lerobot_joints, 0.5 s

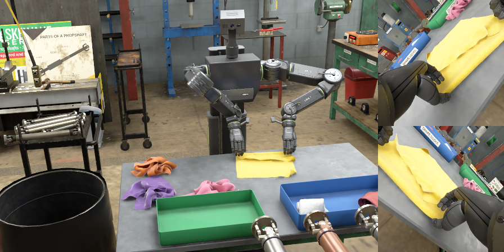R joints 102 5 -137 134 35 -81 146, 358 -29 840, 7 0 -100, 100 1 7, 28, tips 12 19 104, 17 60 105, 3 60 105, -11 60 102, -23 62 91. L joints 77 69 -114 138 15 -55 80, 389 192 840, 6 -2 -100, -96 28 -6, 30, tips 13 -18 104, 17 -61 105, 3 -60 105, -11 -61 102, -23 -63 92. Torso joints 707. Base. Camera 2193 -455 1735, -92 9 -37, 12 99 -4
{"right_j1.pos": 101.9, "right_j2.pos": 4.8, "right_j3.pos": -136.9, "right_j4.pos": 133.7, "right_j5.pos": 34.6, "right_j6.pos": -81.2, "right_j7.pos": 146.2, "right_grip.pos": 35, "right_thumb_x.pos": 12.5, "right_thumb_y.pos": 18.9, "right_thumb_z.pos": 104.3, "right_index_x.pos": 17.3, "right_index_y.pos": 59.7, "right_index_z.pos": 105.1, "right_middle_x.pos": 3.4, "right_middle_y.pos": 59.5, "right_middle_z.pos": 105.3, "right_ring_x.pos": -10.8, "right_ring_y.pos": 60.2, "right_ring_z.pos": 101.9, "right_little_x.pos": -23.5, "right_little_y.pos": 61.7, "right_little_z.pos": 91.4, "left_j1.pos": 76.8, "left_j2.pos": 69.3, "left_j3.pos": -114.5, "left_j4.pos": 138.2, "left_j5.pos": 14.9, "left_j6.pos": -55.4, "left_j7.pos": 79.9, "left_grip.pos": 37, "left_thumb_x.pos": 12.6, "left_thumb_y.pos": -17.8, "left_thumb_z.pos": 104.2, "left_index_x.pos": 17.2, "left_index_y.pos": -60.6, "left_index_z.pos": 104.8, "left_middle_x.pos": 3.2, "left_middle_y.pos": -60.4, "left_middle_z.pos": 105.1, "left_ring_x.pos": -10.5, "left_ring_y.pos": -60.8, "left_ring_z.pos": 102.1, "left_little_x.pos": -23.1, "left_little_y.pos": -63.0, "left_little_z.pos": 91.6, "t1.pos": 706.7, "forward.pos": 0.0, "left.pos": 0.0, "turn_left.pos": 0.0}

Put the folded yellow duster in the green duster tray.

{"right_j1.pos": 101.6, "right_j2.pos": 3.6, "right_j3.pos": -137.9, "right_j4.pos": 133.0, "right_j5.pos": 34.4, "right_j6.pos": -81.1, "right_j7.pos": 147.6, "right_grip.pos": 35, "right_thumb_x.pos": 12.6, "right_thumb_y.pos": 19.2, "right_thumb_z.pos": 104.2, "right_index_x.pos": 17.3, "right_index_y.pos": 59.8, "right_index_z.pos": 105.1, "right_middle_x.pos": 3.4, "right_middle_y.pos": 59.7, "right_middle_z.pos": 105.3, "right_ring_x.pos": -10.8, "right_ring_y.pos": 60.2, "right_ring_z.pos": 101.9, "right_little_x.pos": -23.4, "right_little_y.pos": 61.5, "right_little_z.pos": 91.4, "left_j1.pos": 75.7, "left_j2.pos": 68.9, "left_j3.pos": -114.7, "left_j4.pos": 137.7, "left_j5.pos": 13.3, "left_j6.pos": -55.4, "left_j7.pos": 80.9, "left_grip.pos": 37, "left_thumb_x.pos": 12.6, "left_thumb_y.pos": -17.9, "left_thumb_z.pos": 104.2, "left_index_x.pos": 18.0, "left_index_y.pos": -60.4, "left_index_z.pos": 105.6, "left_middle_x.pos": 3.2, "left_middle_y.pos": -60.1, "left_middle_z.pos": 105.9, "left_ring_x.pos": -10.9, "left_ring_y.pos": -60.7, "left_ring_z.pos": 102.9, "left_little_x.pos": -23.1, "left_little_y.pos": -63.0, "left_little_z.pos": 91.6, "t1.pos": 707.6, "forward.pos": -0.1, "left.pos": 0.0, "turn_left.pos": 0.0}
